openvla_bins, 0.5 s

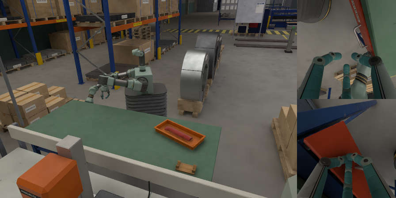R -695 129 2274, -23 95 -19, 96 26 13, 0, tips 0 -4 142, 9 2 146, -1 8 145. L -487 -20 2211, -19 84 51, -39 42 -82, 30, tips 0 23 147, 20 -12 147, -20 -11 147. Base. Camera 1814, -3 -90 -43

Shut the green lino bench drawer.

162 57 163 156 134 115 90 128 114 130 144 137 131 110 137 131 129 127 129 128 128 128 53 128 128 128 128 128 128 128 128 128 128 128 128
